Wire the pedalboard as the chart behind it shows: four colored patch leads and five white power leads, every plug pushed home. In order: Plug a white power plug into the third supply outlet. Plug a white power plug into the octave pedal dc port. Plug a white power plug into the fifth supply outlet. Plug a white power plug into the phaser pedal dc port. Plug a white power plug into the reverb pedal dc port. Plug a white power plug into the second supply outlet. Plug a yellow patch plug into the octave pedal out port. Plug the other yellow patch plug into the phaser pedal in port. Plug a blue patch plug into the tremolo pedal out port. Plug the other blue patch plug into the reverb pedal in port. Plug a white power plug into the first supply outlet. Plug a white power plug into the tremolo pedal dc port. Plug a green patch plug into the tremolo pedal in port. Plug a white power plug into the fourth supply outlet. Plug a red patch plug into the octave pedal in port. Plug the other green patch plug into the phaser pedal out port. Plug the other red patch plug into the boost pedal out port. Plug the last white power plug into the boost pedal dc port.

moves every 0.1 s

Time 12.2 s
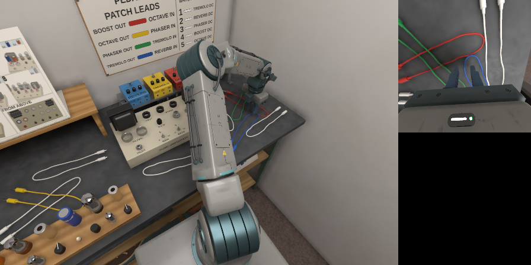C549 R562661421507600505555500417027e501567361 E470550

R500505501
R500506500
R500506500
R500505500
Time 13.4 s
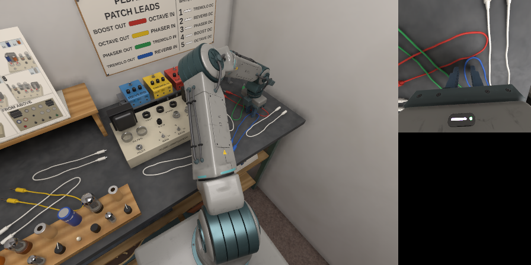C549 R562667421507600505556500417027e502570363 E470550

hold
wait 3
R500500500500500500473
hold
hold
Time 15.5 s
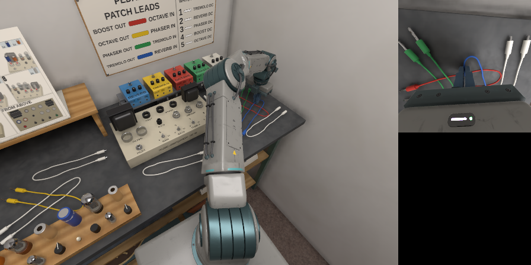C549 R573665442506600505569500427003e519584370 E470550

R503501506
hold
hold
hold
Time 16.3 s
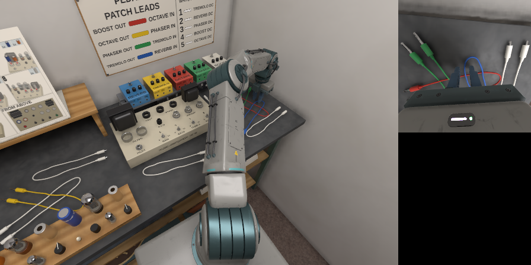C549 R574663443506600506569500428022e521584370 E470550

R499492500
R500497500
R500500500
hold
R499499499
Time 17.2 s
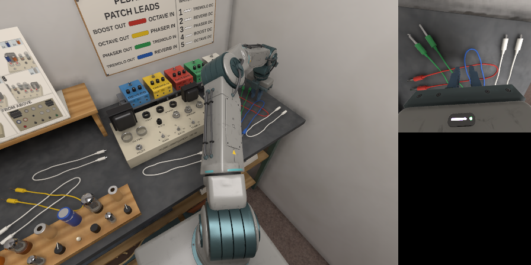C549 R569657439506600507571500430022e514577367 E470550

R464483471499494500500
R460482467500493500500
R457483465500492500500
R455484464499490500500e467465467
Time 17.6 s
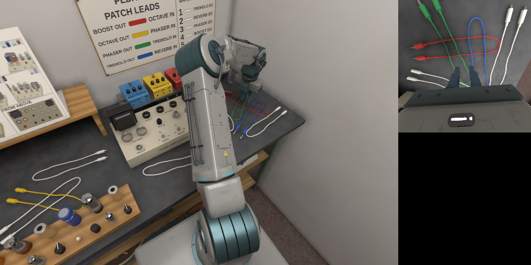C549 R552649426505600508578501437022e499560356 E470550

R456486463499489500500e470468464
R456487464499489500500
R456487464499488500500
R455488464499487500500
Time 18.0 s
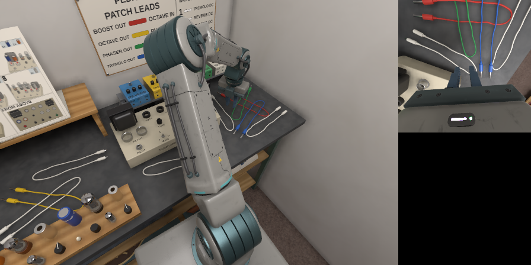C549 R533644410504600508587500452022e488546339 E470550

R455489463499487500500
R455490463499487500500e489476457
R455492464500486500500e492479457
R454493464500486500500
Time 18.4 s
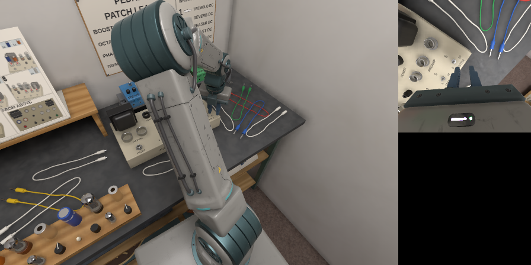C549 R513640394503600509596500470022e484535320 E470550

R455493463499486500500
R455494463499486500500
R455496464499487500500
R455498463500487500500
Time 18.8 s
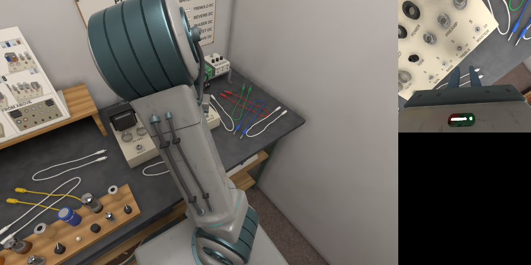C549 R493637378501600509600500491022e487527302 E470550

R455500463500487500500
R454501463499488500503e509493476
R454504463499488500500e505496480
R455507463500489501500e501498484
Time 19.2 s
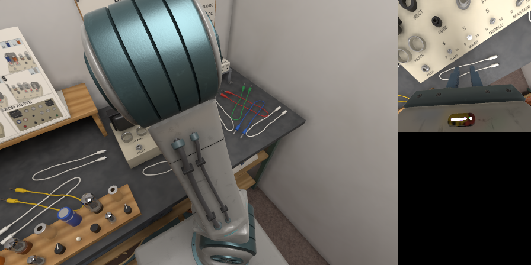C549 R473638362500600509600499510025e491524291 E470550

R457511464500490501500
R458515466499491500500
R463521470499493500500
R470526475500494501500
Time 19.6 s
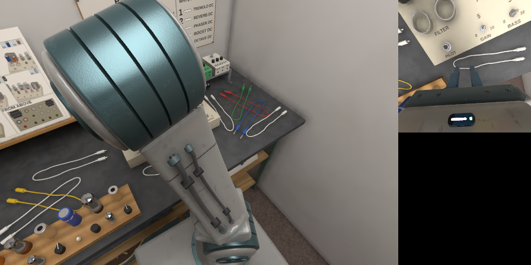C549 R455645347499600508597499523025e486525286 E470550

R480528483500495501500
R488527489500497500500
R494524494499498500500
R497518498
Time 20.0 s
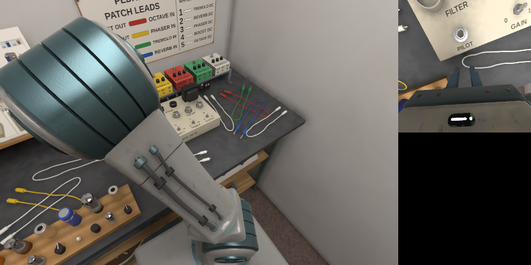C549 R449656341499600508596499528025e475530287 E470550

R499510500500499501500
R500503500
hold
hold
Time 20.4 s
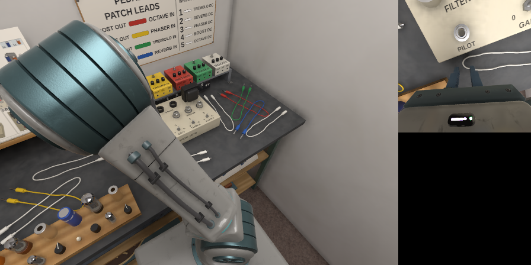C549 R449659341498600508596500529025e474531289 E470550

hold
R500502500
R499505500
R499506500
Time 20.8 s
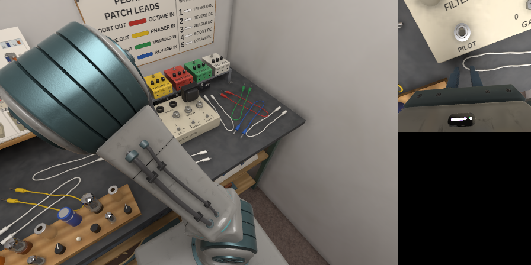C549 R448660341498600508596500529025e473531289 E470550

R499505501500501500500
R499505501
R499506500
R500506500
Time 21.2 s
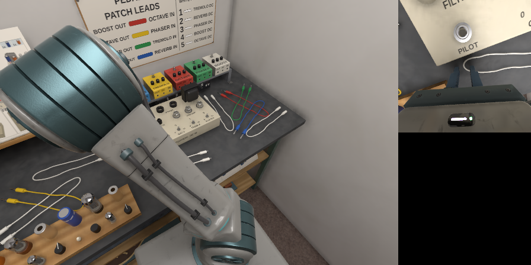C549 R448663342498600508596500529025e471532291 E470550

R500505500
R500505500
R500506500
R500506500
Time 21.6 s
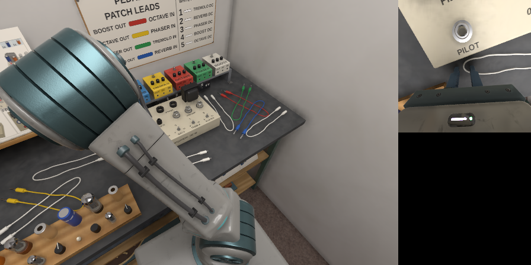C549 R448665342498600508596500529025e469533292 E470550

R500506500
R500505500
R500505500
R500499500
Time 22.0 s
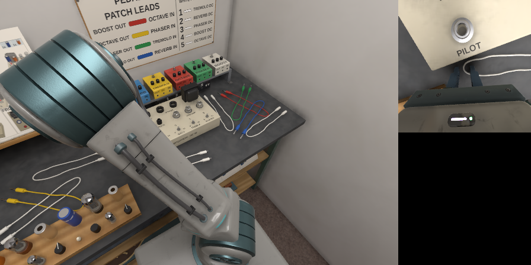C549 R448667342498600508596500529025e468534294 E470550

hold
R500499500
hold
hold
hold
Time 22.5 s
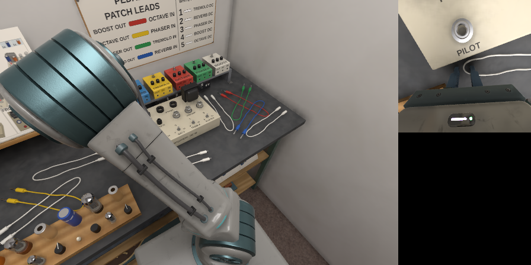C549 R448666342498600508596500529025e468534293 E470550

R500500500500500500475
hold
hold
hold
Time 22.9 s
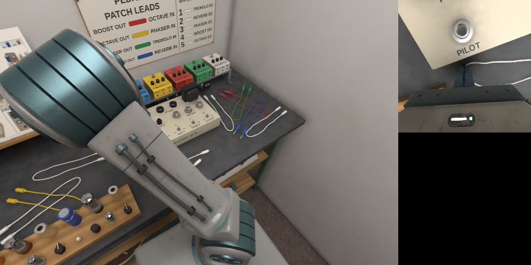C549 R448666342498600508596500529002e468534293 E470550

hold
hold
R500491500
R500479501
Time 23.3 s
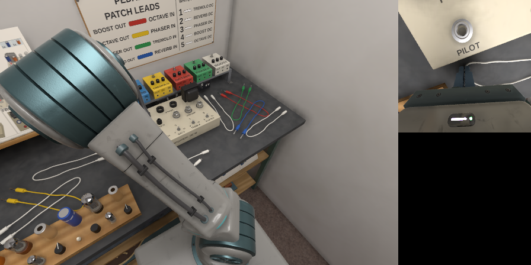C549 R448665342498600508596500529002e469533292 E470550

R500467501
R499458501
R499449502
R499442502
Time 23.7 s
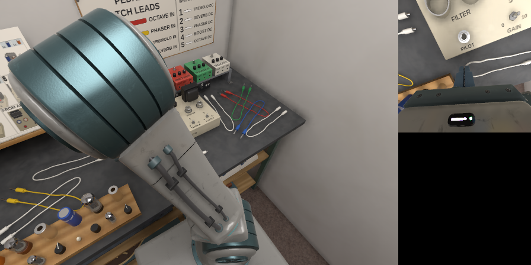C549 R448647342497600508596500529002e483526285 E470550

R498439502
R497439502500499500500
R495439502
R493439502500499500500
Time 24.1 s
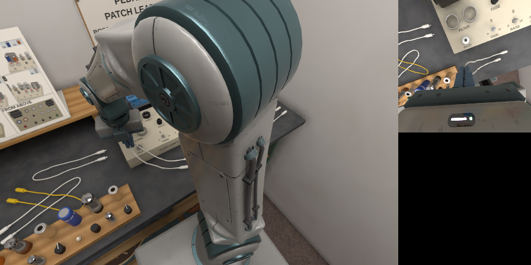C549 R447620343497600508596500529002e506521286 E470550

R489439502500498499500
R486440502500498499500
R483441501500497500500
R478444501499496500500
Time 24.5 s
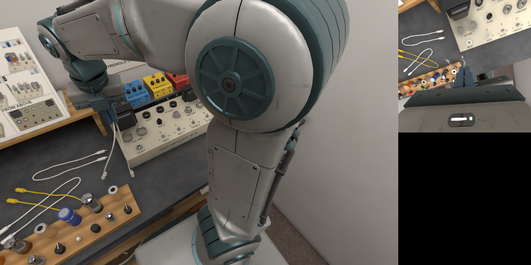C549 R442594344497600509595500532001e513521287 E470550

R466455501499495500500
R453471501500495500500e443507484
R446497500501495500500
R446521497501495500500
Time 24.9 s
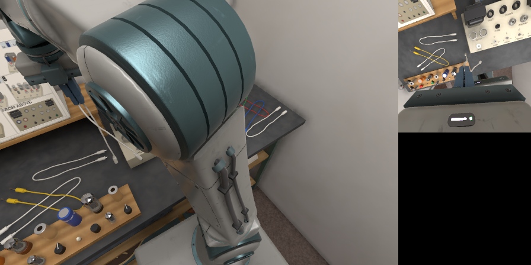C549 R424581344497600508592500539001e492523282 E470550

R452538495500496500500
R458545491500497501500
R463549487500497501500
R466551484
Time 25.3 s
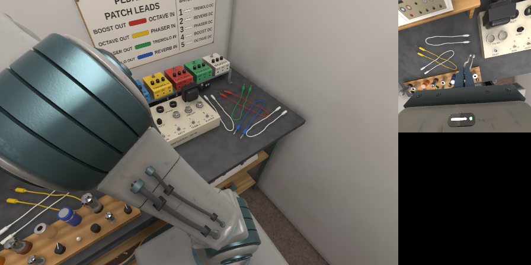C549 R405599341497600508590499543001e473530279 E470550

R465551483e466519492
R465549482500499500500e465522491
R464548480e466523492
R464547480e468525493
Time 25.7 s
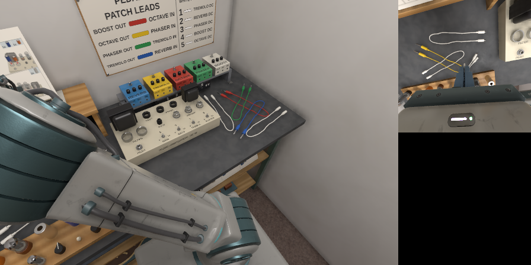C549 R390621333497600508590499544001e459540276 E470550

R464546480e469527493
R465547480e469529494
R466547481e470531495
R468547482e472532496
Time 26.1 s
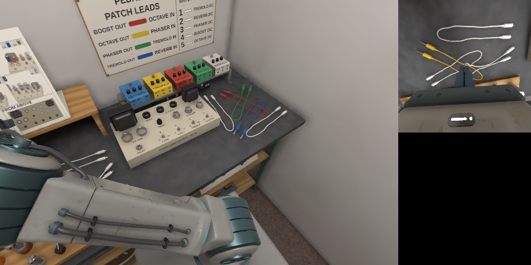C549 R375641324497600508590499545001e445553273 E470550

R472544485e476531497
R477540488e480529498
R482533490e484524499
R486527492e488519499
